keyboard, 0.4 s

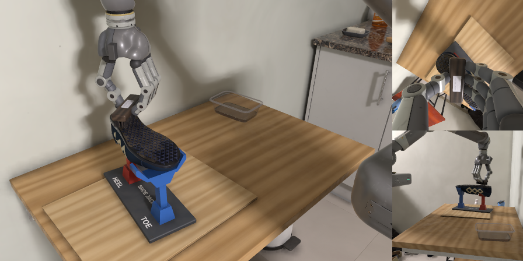R -159 343 753, 0 100 1, 98 0 -21, 28, tips 0 -28 175, 30 23 178, 0 24 177, -30 24 177. Base. Camera 588, 0 49 87, 100 1 0

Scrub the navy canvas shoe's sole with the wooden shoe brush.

> a35 f6 w58 k1 x15
